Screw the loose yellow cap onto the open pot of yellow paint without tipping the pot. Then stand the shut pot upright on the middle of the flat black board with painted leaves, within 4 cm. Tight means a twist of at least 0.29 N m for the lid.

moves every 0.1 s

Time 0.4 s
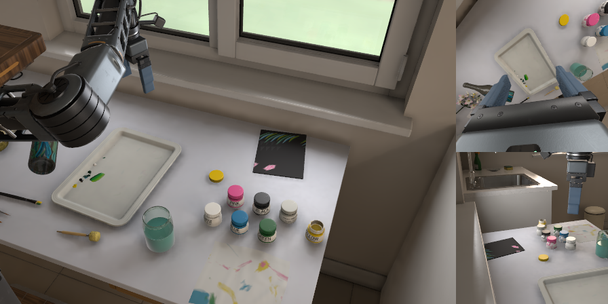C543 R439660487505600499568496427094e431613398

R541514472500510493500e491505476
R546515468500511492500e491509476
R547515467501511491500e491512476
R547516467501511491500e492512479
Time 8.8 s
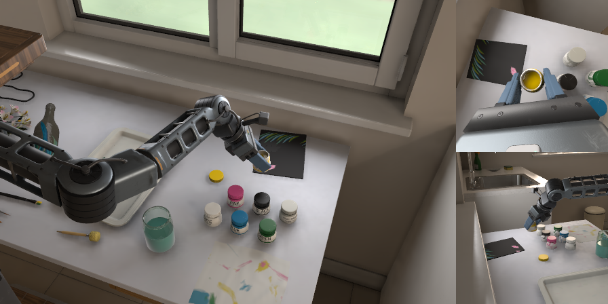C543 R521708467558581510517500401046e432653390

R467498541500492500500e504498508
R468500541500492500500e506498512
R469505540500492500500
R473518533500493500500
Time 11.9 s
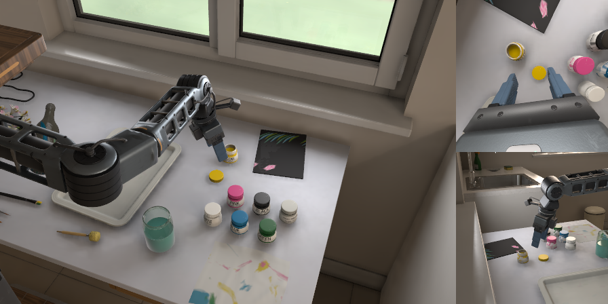C543 R490712477519598506546497411062e435646395

R493504487493493518500
R495504492496496512500
R497501497498498505500
hold
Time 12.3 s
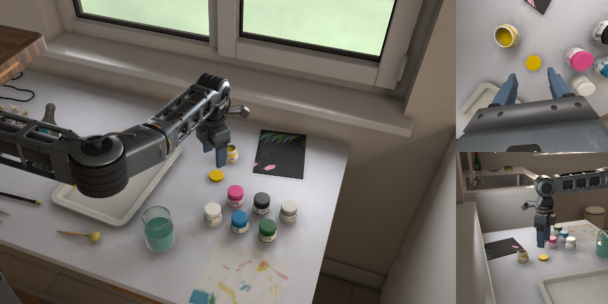C543 R488714473500600500553500415062e437647400

hold
hold
hold
R500511499e500505501
R502524498e500511502
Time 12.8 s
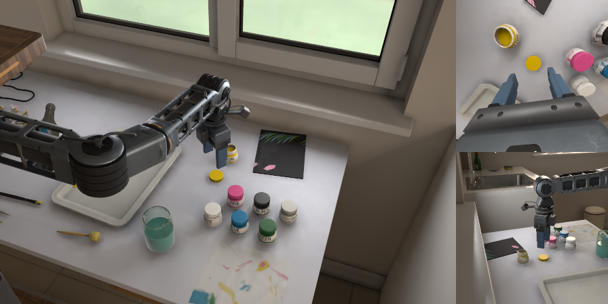C543 R488716473500600500553500415062e437647400

R502530498e500516503
R501529499e500518504
R500525499e499514502
R499518499
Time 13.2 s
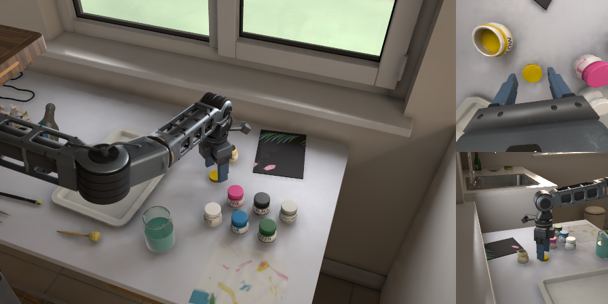C543 R489729473500600500553500415062e437654401

R499509499
hold
hold
R499497499500501500460
R499497499500501500460
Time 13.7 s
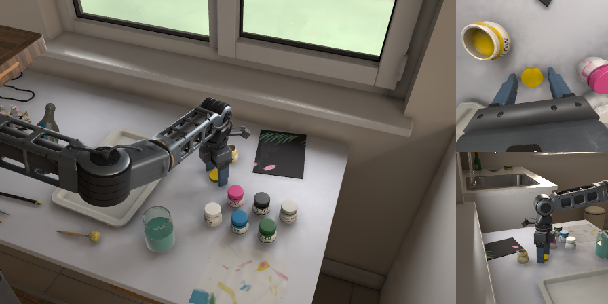C543 R489732472500600500553500415062e437656402

R499498500500500500460
hold
hold
R499498499500500500460
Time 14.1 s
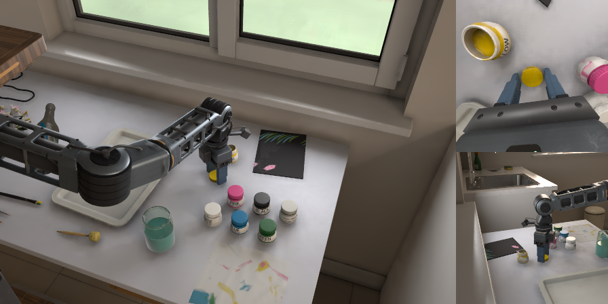C543 R489732473500600500553500415044e437656402

R499498499500500500460
R499498499500500500490
R499498500500500500490
R499498500500500500490
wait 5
R499498499
hold
hold
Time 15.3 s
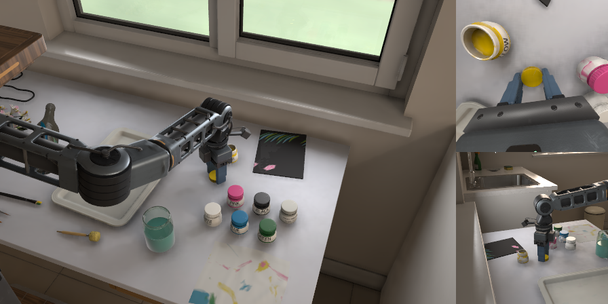C543 R489732472500600500553500415041e437656402

hold
R499484499
R500470501
R502460507500497499500
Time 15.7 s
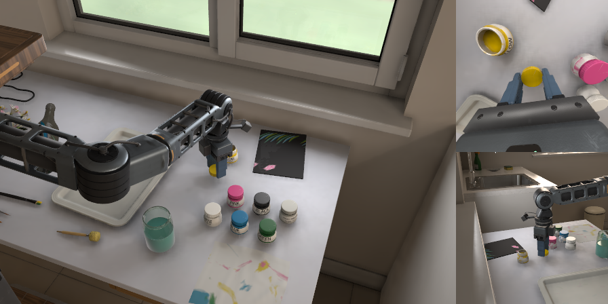C543 R489724473500600500553500415041e437653401

R504459516500494500500e506478513
R508470525500493500500e509483525
R511486531500491500500e510493533
R510496529501492500500e508499530
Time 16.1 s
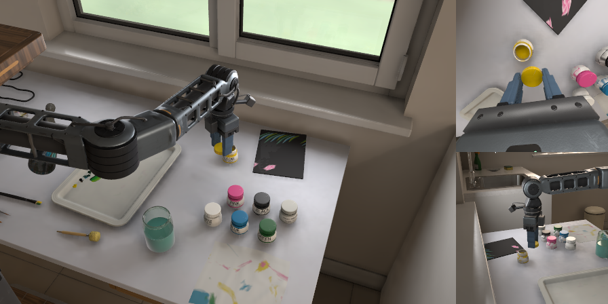C543 R493714485499600499563500422041e440646411

R508499521501494499500
R504499511500496499500
hold
hold
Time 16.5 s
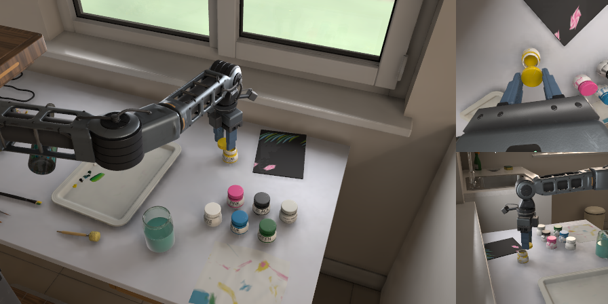C543 R495714489500600500566500425041e442646417

hold
R502501502498500503500
R506505505495500506500
R507507507493500508500
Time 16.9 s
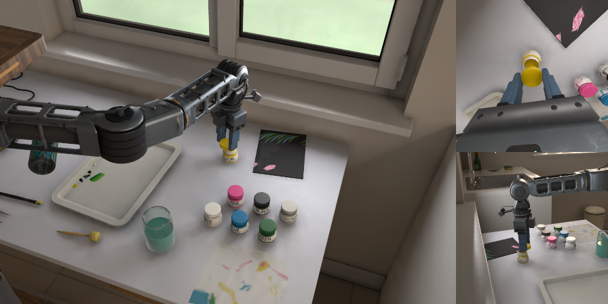C543 R497716490495600496566500425041e442647423

R507505505492500509500
R505502504493500507500e500509538
R502501502495500504500e498513524
hold
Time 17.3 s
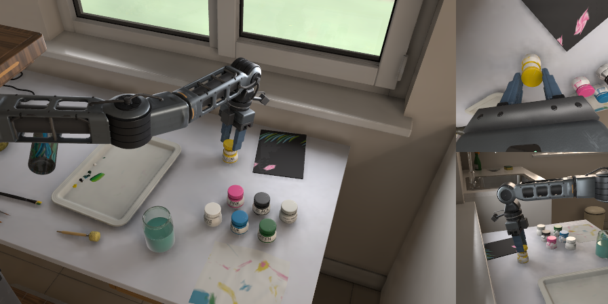C543 R499718492484598486566500425041e443651439

hold
R499498499
hold
R499499500500502501500
R500499500499509501500
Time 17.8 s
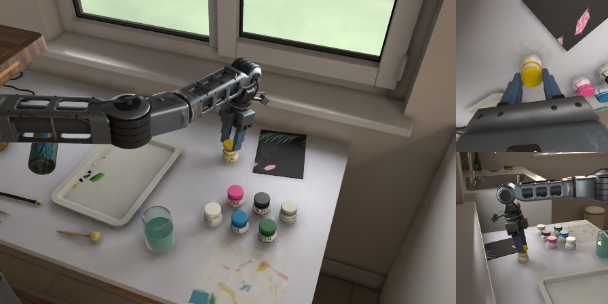C543 R499718492484598486565500424041e443652440

R501500501499514501500
R500502501500510501500
R499503500
R497501498500501500500
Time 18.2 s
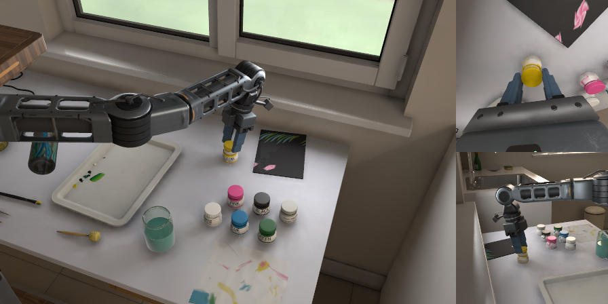C543 R500720492480597488554500416041e442653442

R496499497500500499500
R497499497504500494500
R498500498508500488500
R499500498509500487500
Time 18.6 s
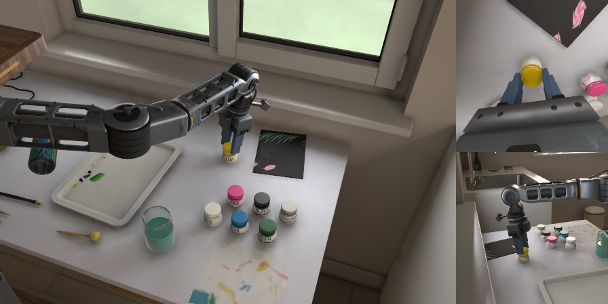C543 R499721491490599493554500416041e442654431

R498501500507500489500
R499501500504500494500
R499502500502500498500
hold
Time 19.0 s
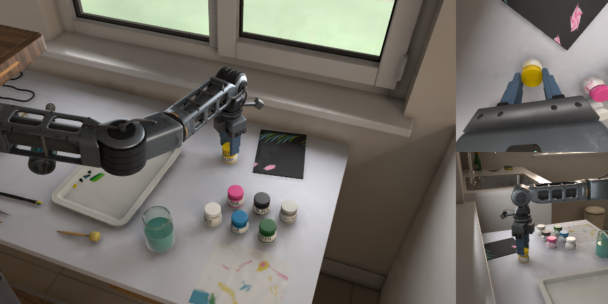C543 R499721492500600500554500416041e441656423

hold
hold
hold
hold
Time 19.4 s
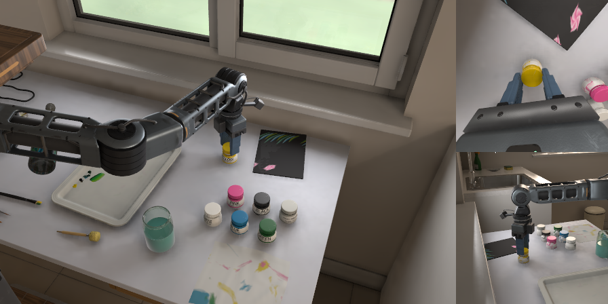C543 R499721492500600500554500416041e442656423

hold
R499507499500506500500
R499511499500513500500
R499512499500523500500e499505500
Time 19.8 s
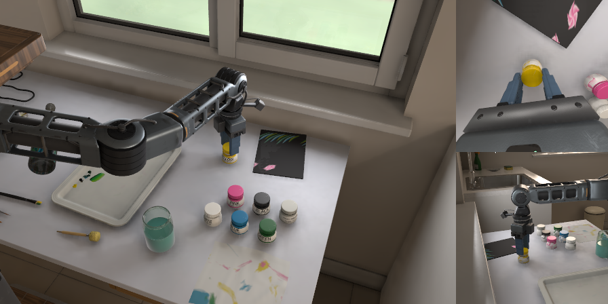C543 R499721492500600500546500411041e441656423

R499512499500534500500e499506500
R498512499500544500500e499509500
R498512499500550500500e498510499
R498512499500553500500e498510499
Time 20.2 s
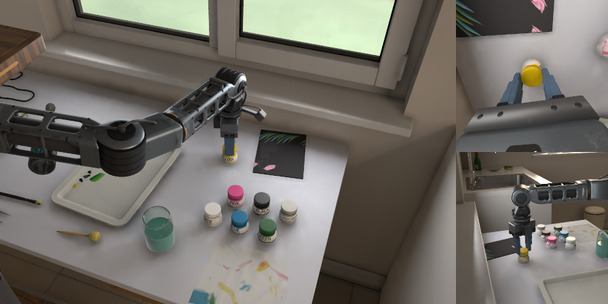C543 R499721492501600500486500401041e441657423

R498512499500555501500e499511502
R498512499500554501500e498511501
R498512500500554500500e498511501
R499512500500554501500e497512501
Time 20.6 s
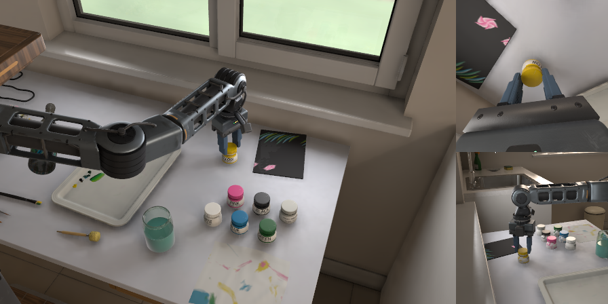C543 R499721491501600499418500443041e441658423

R499512500501554501500e498512501
R499512500500554500500e498511501
R499512499500554501500e498512502
R499512499500554501500e497512501
